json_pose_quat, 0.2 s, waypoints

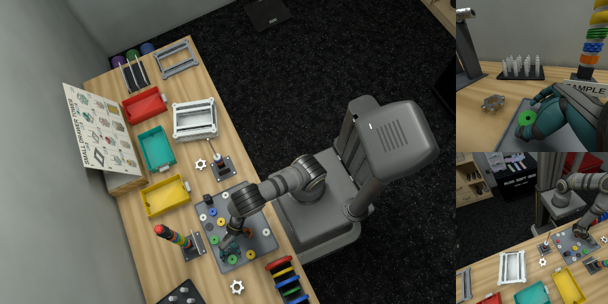R 438 114 780, 4 71 -70, 100 -6 0, 30, tips 12 10 105, 13 69 105, 6 37 62. Base. Camera 290 330 2268, -1 -40 -92, -91 38 -16
{"arm": {"position": [0.438, 0.114, 0.780], "rotation": [0.264, -0.674, -0.631, -0.280], "gripper": 0.030, "thumb": [0.012, 0.010, 0.105], "index": [0.013, 0.069, 0.105], "middle": [0.006, 0.037, 0.062]}, "base": [0.000, 0.000, 0.000]}

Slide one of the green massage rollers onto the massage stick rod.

{"arm": {"position": [0.442, 0.114, 0.770], "rotation": [0.259, -0.675, -0.632, -0.278], "gripper": 0.031, "thumb": [0.012, 0.009, 0.104], "index": [0.012, 0.069, 0.105]}, "base": [0.001, 0.000, 0.000]}
